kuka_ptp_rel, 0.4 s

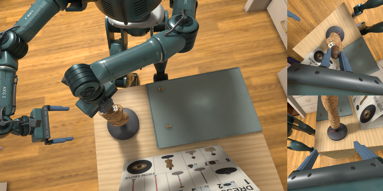R joints 87 37 -87 50 -48 93 -93, 563 -209 185, -21 67 -71, 96 30 0, 110. L joints 106 -1 -85 53 -80 104 -72, 523 -30 299, 0 0 -100, -79 62 0, 25. Torso joints 369. Base. Camera 694 152 900, -33 -10 -94, -4 100 -9

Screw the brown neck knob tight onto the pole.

L: GRIP(50.2)
